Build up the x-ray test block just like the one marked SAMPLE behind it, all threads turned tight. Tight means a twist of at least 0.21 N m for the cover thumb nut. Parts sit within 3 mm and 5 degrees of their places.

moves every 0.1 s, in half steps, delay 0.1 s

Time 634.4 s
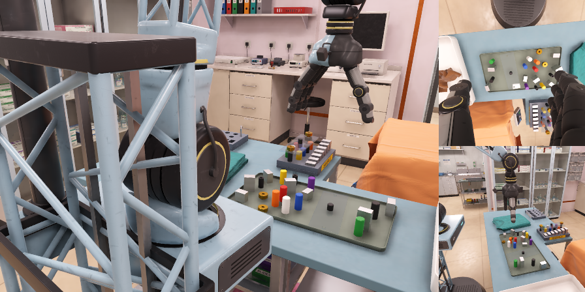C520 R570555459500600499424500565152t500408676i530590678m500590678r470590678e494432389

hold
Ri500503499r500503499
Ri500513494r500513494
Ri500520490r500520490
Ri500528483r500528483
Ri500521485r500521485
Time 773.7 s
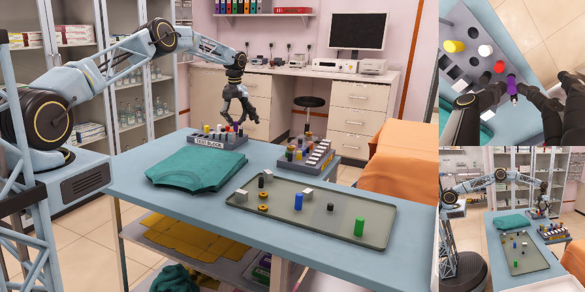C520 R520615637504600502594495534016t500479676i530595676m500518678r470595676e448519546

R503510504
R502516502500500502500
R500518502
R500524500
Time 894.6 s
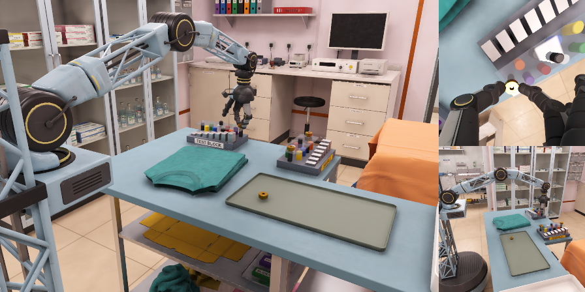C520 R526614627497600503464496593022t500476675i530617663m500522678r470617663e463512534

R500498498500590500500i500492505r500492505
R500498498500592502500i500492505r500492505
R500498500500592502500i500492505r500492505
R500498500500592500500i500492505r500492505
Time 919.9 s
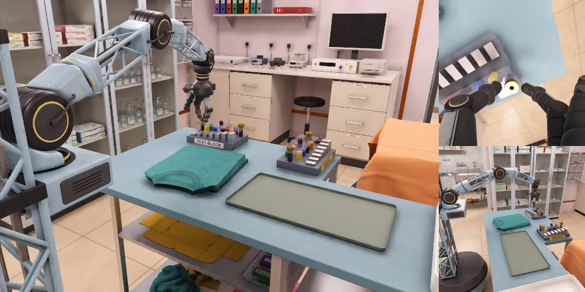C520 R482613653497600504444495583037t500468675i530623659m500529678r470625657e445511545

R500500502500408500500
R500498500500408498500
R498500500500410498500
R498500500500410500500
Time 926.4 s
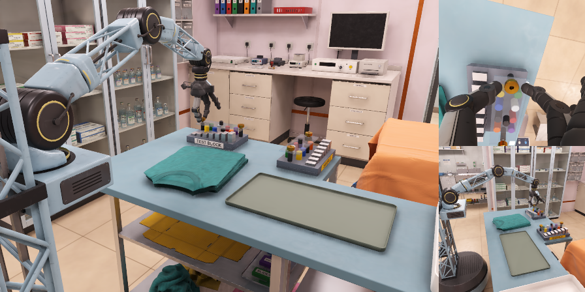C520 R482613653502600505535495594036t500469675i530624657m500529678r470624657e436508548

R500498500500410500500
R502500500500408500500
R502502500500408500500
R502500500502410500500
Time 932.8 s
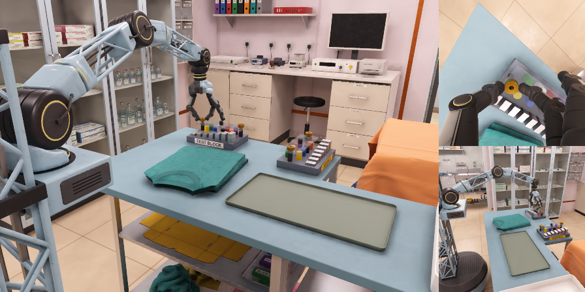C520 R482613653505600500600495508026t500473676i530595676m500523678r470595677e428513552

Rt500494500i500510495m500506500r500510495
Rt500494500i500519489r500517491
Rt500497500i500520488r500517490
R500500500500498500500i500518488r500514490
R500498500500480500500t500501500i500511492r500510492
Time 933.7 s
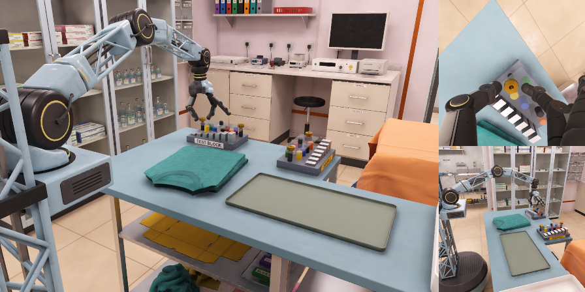C520 R482613653505600502594495533037t500469676i530623658m500529678r470622659e429511551

R500500500500408500500r500501499
R502498498500408500500
R502500500500408500500
R500500500500408500500
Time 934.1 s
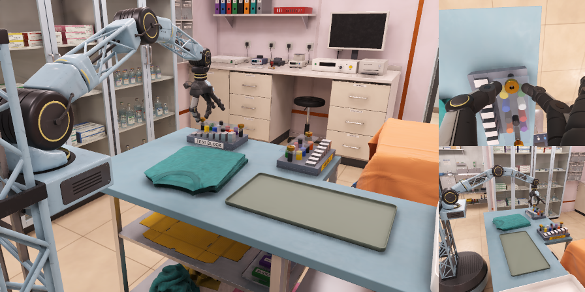C520 R482613652503600504548495588037t500469676i530624657m500529678r470624657e435509548

R500498500502410500500
R500498500502410500500
R502498500500410498500
R502500500500408498500
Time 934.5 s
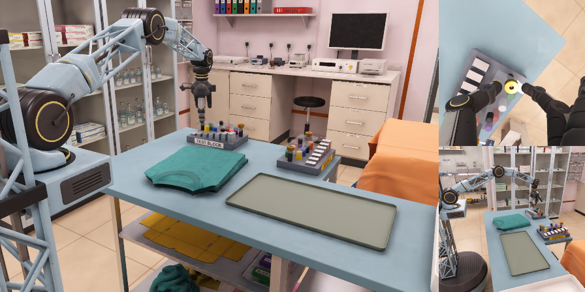C520 R482613653500600505494495600037t500469676i530624657m500529678r470624657e440509546

R502500500500408500500
R500500500500408500500
R502500500500410500500
R500502500500410500500
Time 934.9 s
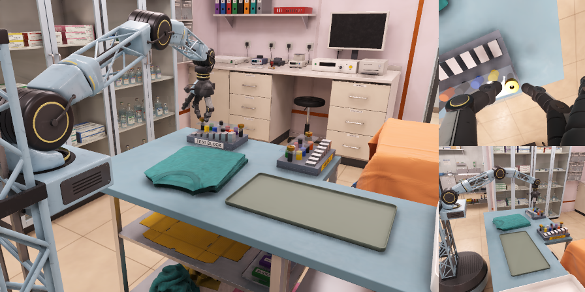C520 R482613653497600504435495576037t500469676i530624657m500529678r470624657e445511545

R502500500500410500500
R500500502500410498500
R500502502500408498500
R498500500500408498500
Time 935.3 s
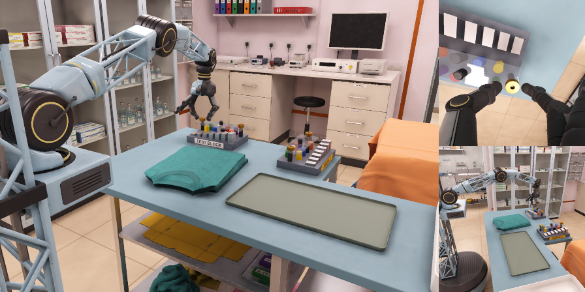C520 R482613653495600501403495522037t500469676i530624657m500529678r470624657e449516545

R500500500500410500500
R500502500500408500500
R500504502500406500500e525532494
R500500500500404498500t500501500m500498500e537534490
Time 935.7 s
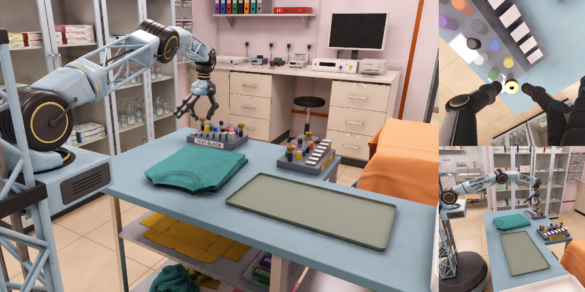C520 R482613653495600498409495458037t500469676i530624657m500529678r470624657e450521546

R502500500502416500500t500505500m500495500
R500498502502434500500m500494500
R498500500500462500500t500505500m500494500
R498500500500484500500t500505500m500494500
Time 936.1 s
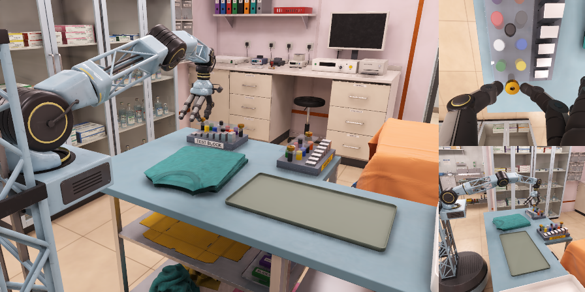C520 R482613653497600496448495415030t500472676i530624657m500525678r470624657e455525544

Rt500505500m500499499
Rt500501500m500498499
Rt500504499i500498501m500490497r500498502
R500500500500508500500t500509497i500494505m500482494r500493506
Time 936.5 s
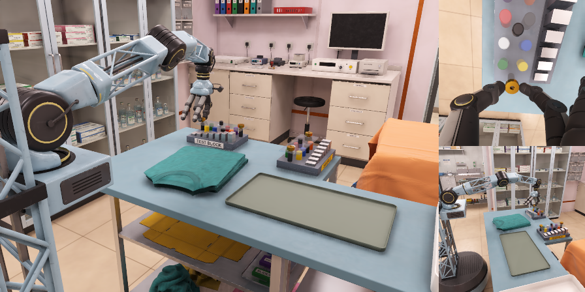C520 R482613653497600496454495411026t500475676i530624657m500524678r470624657e455525545

R500498500500528500500t500514495i500493506m500475491r500493506
R500498500500552500500i500492506m500477491r500492506
R500500500500576500500t500514495i500492506m500476491r500492506e483480505
R500500500500592500500i500492506r500492506e467470510
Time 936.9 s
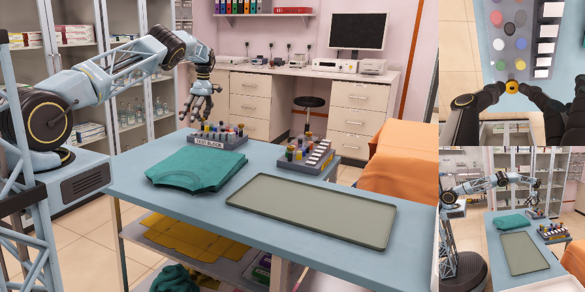C520 R482613653497600496439495421022t500476676i530617663m500522678r470617663e455525544

R500498500500596502500i500492505r500492505e465468510
R502498500500594502500i500492505m500477491r500492505
R502498500500592502500i500492505r500492505
R500500500500592500500i500492505r500492505
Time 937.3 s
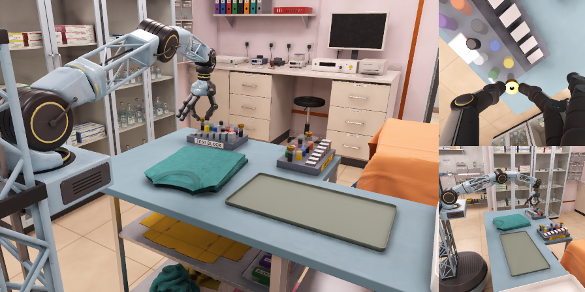C520 R482613653495600499404495474022t500476676i530607670m500522678r470607670e449519546

R500500498500592500500i500492504r500492504
R500498500500590502500
R500498500500590502500
R500500500500592502500i500497501r500497501
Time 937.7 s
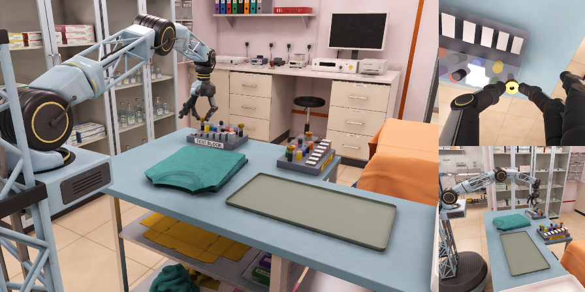C520 R482613653496600502407495538022t500476676i530598675m500522678r470598675e447514545

R500500500500592500500
R500498500500592502500
R500500500500590502500
R500500500500590502500
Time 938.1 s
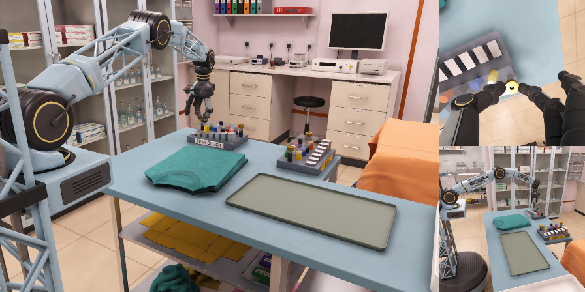C520 R482613653498600505449495586022t500476676i530595676m500522678r470595676e443510545

R500500500498592500500
R500500500498592500500
R500500500500592500500
R500500500500592500500
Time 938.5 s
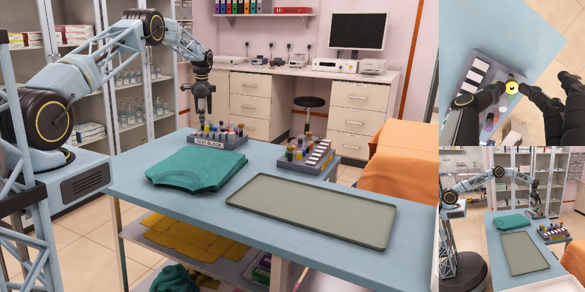C520 R481613653500600505511495599022t500476676i530595676m500522678r470595676e438509547

R500500500500590500500
R502500500500590500500
R500500500500592500500
R502500500500592502500
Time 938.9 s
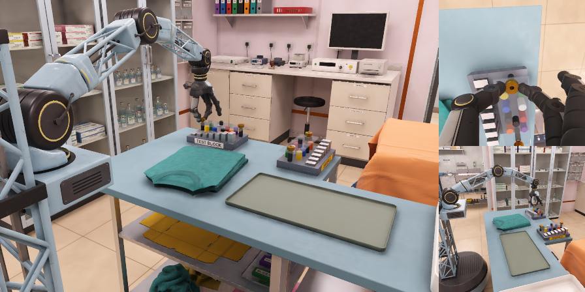C520 R481613653504600504568495573022t500476676i530595676m500522678r470595676e432509549

R502500500500588502500
R502500500500574500500
R502500500500556500500t500510496m500484494
R502500500500532500500t500503499m500495499
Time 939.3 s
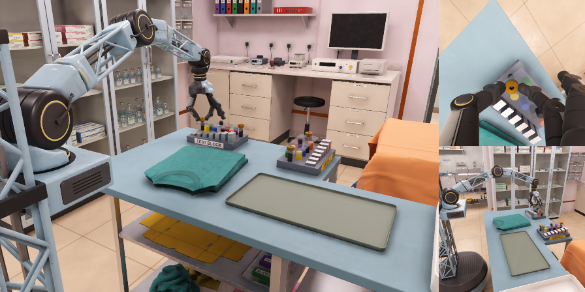C520 R481613653505600501598495522022t500476676i530595676m500521678r470595676e429512552

Rt500499500m500501500
hold
Rm500501500
Rt500500499m500501500
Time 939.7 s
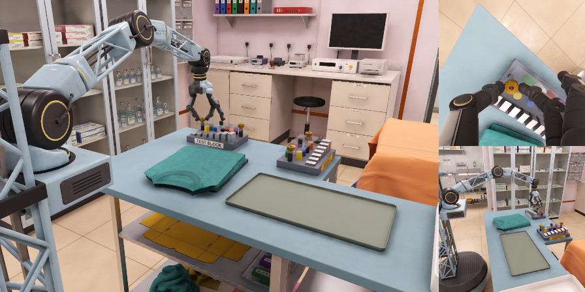C520 R482613653505600501600495508026t500474676i530595676m500523678r470595676e428513552

Rt500497500m500504500
Rt500494500i500511494m500506500r500511494
Rt500494500i500517491r500517491
Rt500497500i500517490r500517490
Ri500515490r500515490
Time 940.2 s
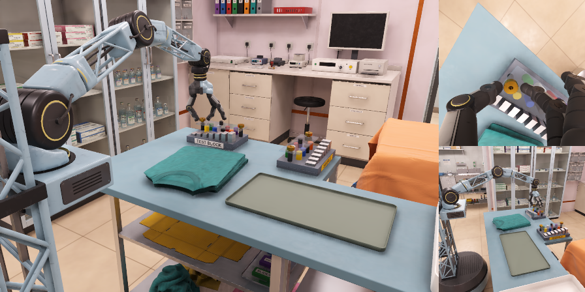C520 R482613653505600500600495508035t500469676i530604671m500528678r470604671e428513552

Rt500501500i500513490r500513490
R498498500500496500500i500510492r500510492
R498498500500478500500i500507495r500506495
R500496498500454500500r500503497
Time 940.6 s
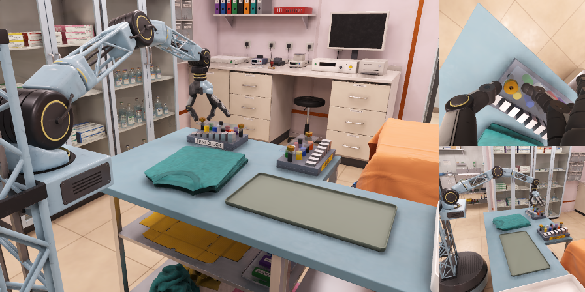C520 R482613653505600501600495509037t500468676i530621660m500529678r470621660e428513552

R502498498500432498500
R500498500500416498500r500501499
R498500500500410500500
R502500498500408500500r500501500
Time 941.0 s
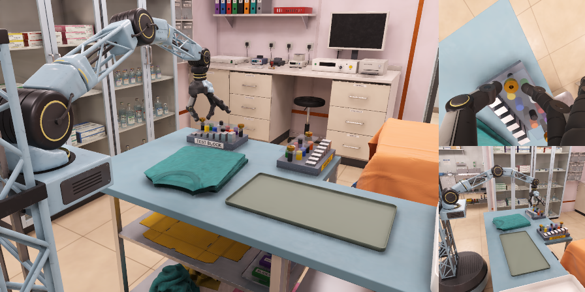C520 R481613653505600502587495550037t500469676i530625657m500529678r470624657e430510551

R502498498502410500500
R500498500502410500500
R500498500500408500500
R502502500500408498500
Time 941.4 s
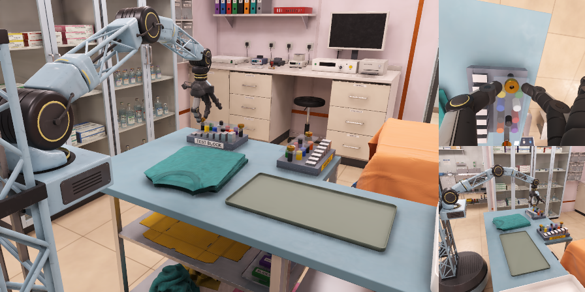C520 R481613653502600505540495592037t500469676i530625657m500529678r470625656e436508548

R500500500500410498500
R500498500500410500500
R502498500500408500500
R504500499500408500500
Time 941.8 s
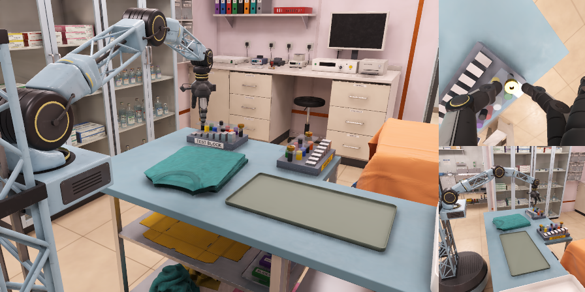C520 R481613653499600505476495597037t500469676i530625657m500529678r470625657e441509546

R500500500500410500500
R500500500500410500500
R500502500500410500500
R500500502500408498500
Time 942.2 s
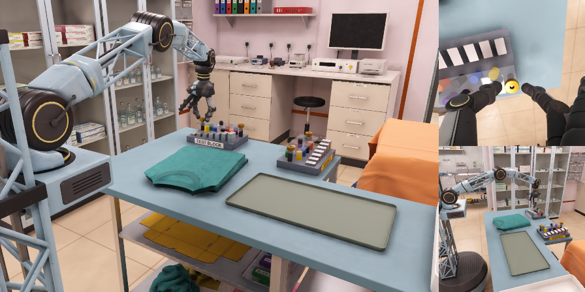C520 R482613653496600503423495563037t500469676i530625657m500529678r470625657e446513545

R500500502500408498500
R500500502500408500500
R500500500500410500500
R500502500502410500500
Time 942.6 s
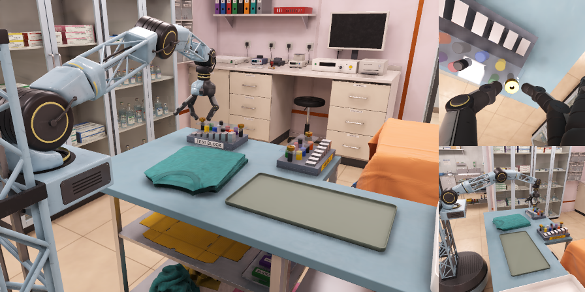C520 R482613653495600500400495504037t500469676i530625657m500529678r470625657e449518545

R498504500500408498500
R500502500500406498500e524530498
R498500500500404500500t500501500m500498500e535536492
R502500500500418500500t500505500m500494500
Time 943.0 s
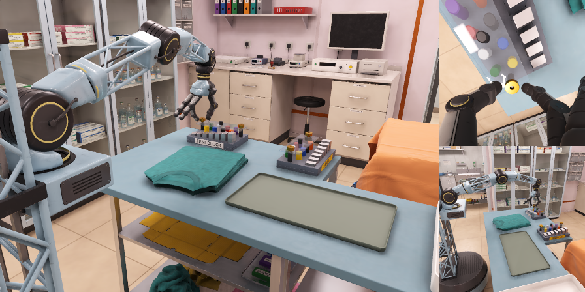C520 R481613653496600497419495442037t500469676i530625657m500529678r470625657e452522546

R502498502502436500500e512514498
R496500501500464500500t500505500m500494500
R500500500500486500500t500505500m500494500
Rt500505500m500499499
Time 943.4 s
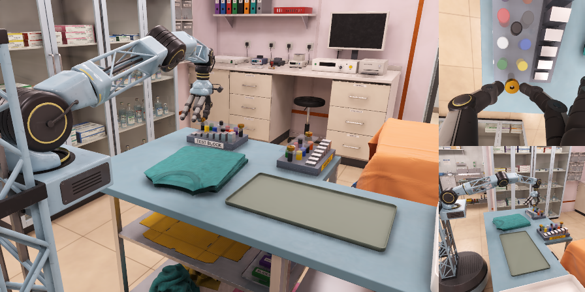C520 R482614653497600495454494411026t500474676i530625657m500524679r470625657e455526545

Rt500502499m500494498
Rt500507497i500496503m500485494r500497503
R500500500500510500500t500512495i500493506m500477491r500493506
R502498500500530500500t500513495i500493506m500476491r500491508
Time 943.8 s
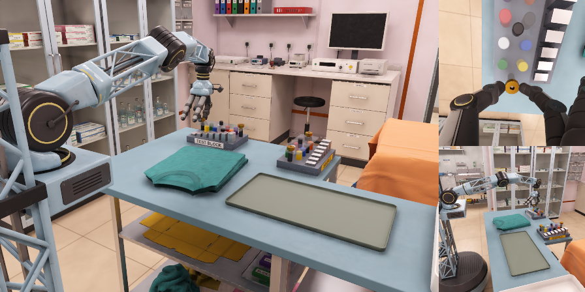C520 R482614653497600495454495411024t500475676i530623658m500523678r470624657e455526545

R502498500500554500500i500492506r500492506
R500498500500578500500i500492506r500492506e482476503
R500498498500594500500i500492506r500493505e467462508
R500498500500598500500i500492505e465464508
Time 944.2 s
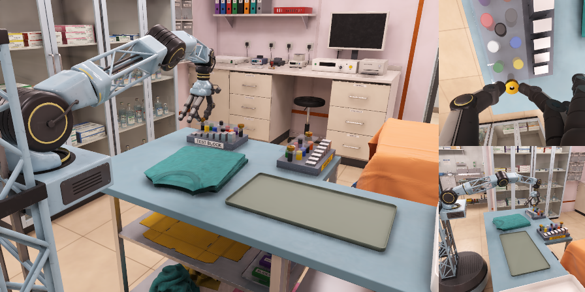C520 R482614653496600496427495432022t500476675i530614666m500522678r470611668e454524545

R502498500500594502500i500492505
R502498500500592502500
R502498500500592502500i500493504r500502499
R502498498500592500500
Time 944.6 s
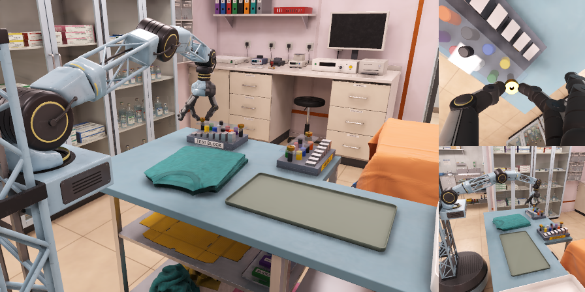C520 R482614653495600499400495492022t500476675i530605672m500522678r470606672e449518546

R500498498500590500500
R500498500500590500500i500497501
R500498500500590502500
R500498498500592502500i500497501
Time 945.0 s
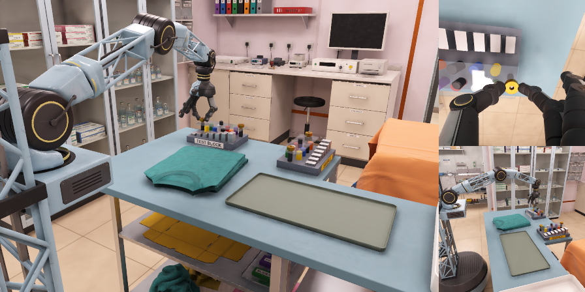C520 R482614653496600503415495553022t500476675i530599675m500522678r470608670e447514545

R500498498500592500500i500496501
R500498500500592500500
R500498500500590500500
R500498500500590502500
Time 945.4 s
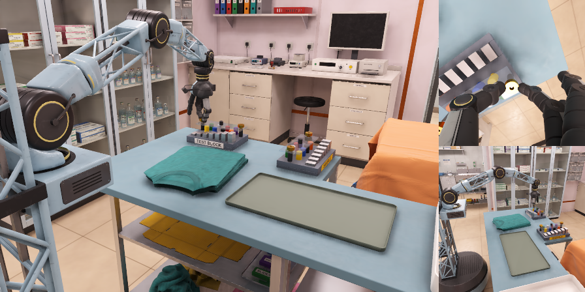C520 R482614653498600505465495593022t500476675i530595676m500521678r470608670e442510546

R500498498500592502500
R500500500500592502500
R500500500500592500500
R500500500498592500500
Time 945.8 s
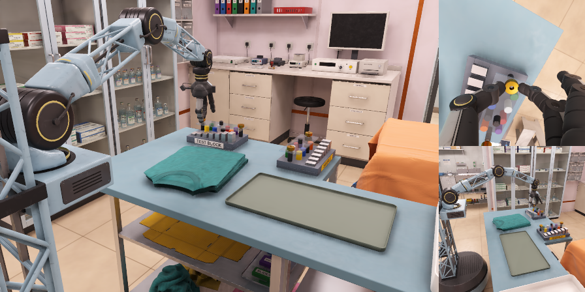C520 R482614653501600505528495596022t500476675i530594676m500521678r470608670e437508547

R500498500498592500500
R500500500500590500500
R500500500500590500500
R500500500500586502500
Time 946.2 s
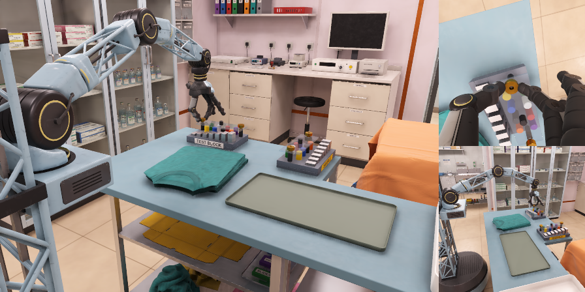C520 R482614653504600503580495560022t500476675i530594676m500521678r470608670e432510550

R502500500500574502500
R502498500500556500500t500509497m500485495
R500500500500530500500t500502499m500497499
Rt500500499m500501500
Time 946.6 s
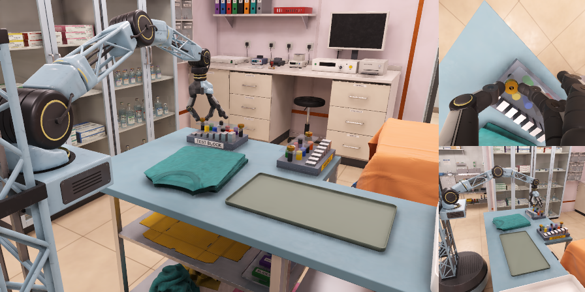C520 R482614653505600501599495512022t500475675i530594676m500521678r470608670e429512552

R500500498500500500500t500499500
R500500500m500501500
Rt500499500
Rt500497500i500502499m500504500r500501499
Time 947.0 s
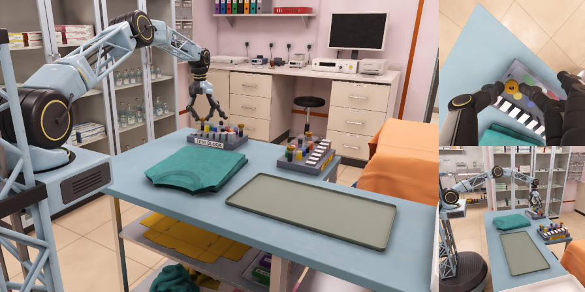C520 R481614653505600500600495507026t500473675i530594676m500523678r470608670e428513552

Rt500494500i500513494m500507499r500507495
Rt500494500i500520489m500505499r500509493
Rt500497500m500503500r500510492
R500498498500494500500t500500501i500515489r500509493
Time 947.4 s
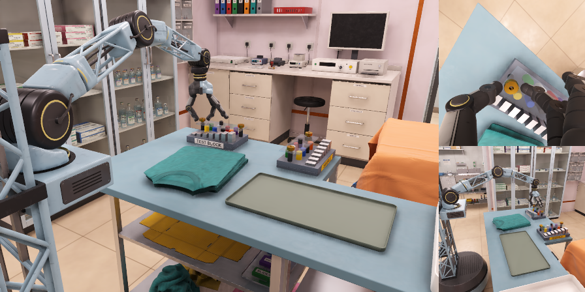C520 R482614653505600500600495507037t500468675i530609669m500529678r470614666e428513552

R500498498500474500500t500501500i500512491r500508493e498496498
R500496500500452500500r500506495
R500498500500430498500i500505496
R502498500500416498500i500503498
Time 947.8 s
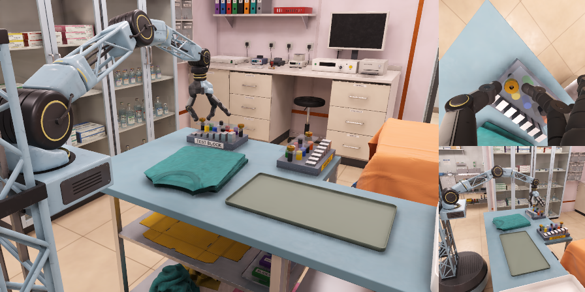C520 R481613653505600501597495524038t500468676i530622659m500529678r470623658e428512552

R500498498500410500500
R500500498500408500500
R502500498502408500500
R502498500502408500500
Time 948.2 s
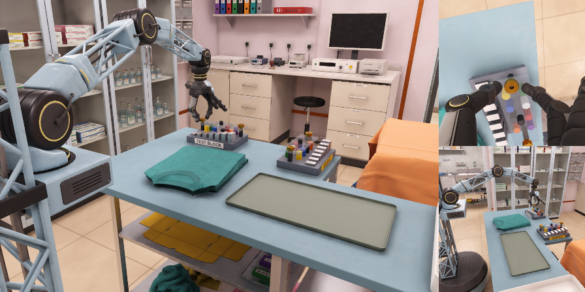C520 R482613653503600503565495576037t500469676i530625657m500529678r470625657e433509549

R502498500500410500500
R500500500500410498500
R500500500500410500500
R502498500500408500500
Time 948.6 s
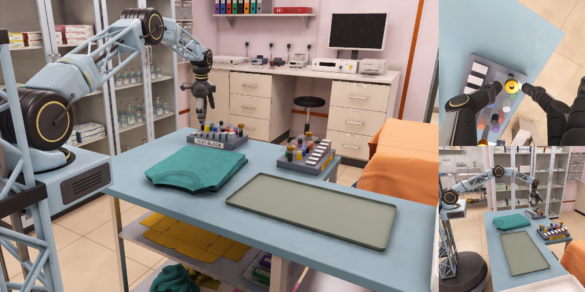C520 R482613653501600505507495600037t500469676i530625657m500529678r470625657e438509547

R502500500500408500500
R500502500500410498500
R500500500500410498500
R502500500500410500500
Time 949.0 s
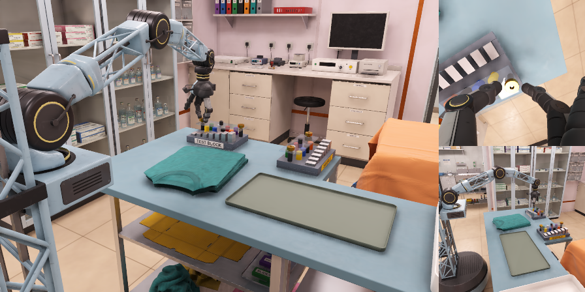C520 R482613653497600504445495584037t500469676i530625657m500529678r470625657e444511545

R502500500500408500500
R500498502500408500500
R500500502500410500500
R500502502500410500500
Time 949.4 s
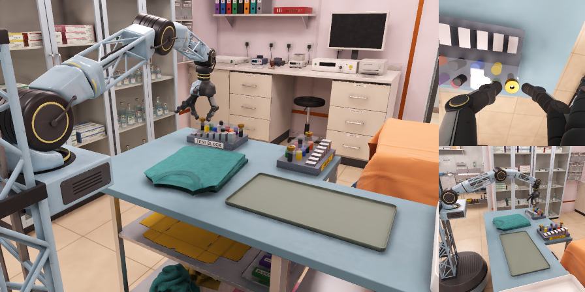C520 R482613653495600502406495534037t500469676i530625657m500529678r470625657e448515545

R500502500500408498500
R500500500502408498500
R500504500500408500500e516524497
R500502500500406500500e530532495
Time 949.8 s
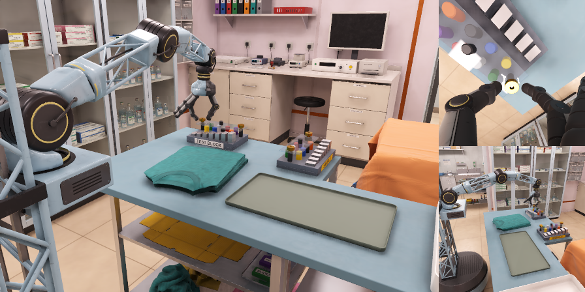C520 R482614653495600498405495470037t500469676i530625657m500529678r470625657e450520546

R500500500500406500500t500501500m500498500e535536492
R500498502500420498500t500504500m500495500
R500498502502440498500m500495500
R498502500500466500500t500504500m500495500
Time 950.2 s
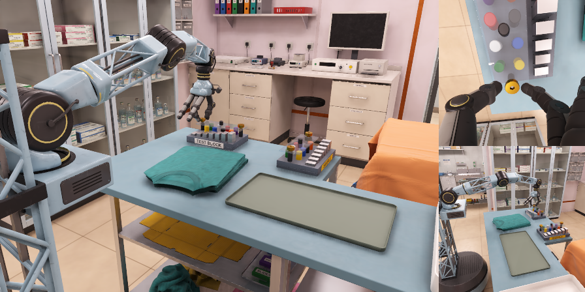C520 R482614653497600496441495420035t500470676i530625657m500528678r470625657e455526545

Rt500504500m500495500
R500500500500498500500t500504501m500500499
Rt500504501m500501500
Rt500505500
